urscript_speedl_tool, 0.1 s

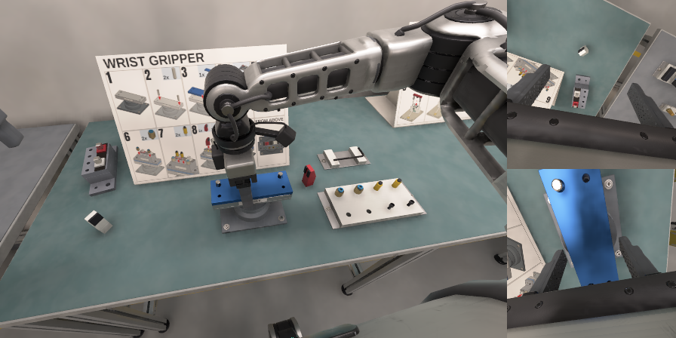R -18 360 259, 9 100 -3, 16 -5 -99, 75. L -346 161 171, 0 100 0, -95 0 -31, 110. Base. Head -13 50. Camera 1308, 0 76 65, 100 0 0

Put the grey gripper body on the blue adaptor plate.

speedl(in_tool([0.001, 0.001, -0.009, 0.00, 0.00, 0.00]), a=5) # right
rq_move(82) # right
speedl(in_tool([-0.007, 0.004, 0.005, 0.00, 0.00, 0.09]), a=5) # left
rq_move(0) # left
set_base([0.000, 0.000, 0.00])
set_head([0.00, 0.00])
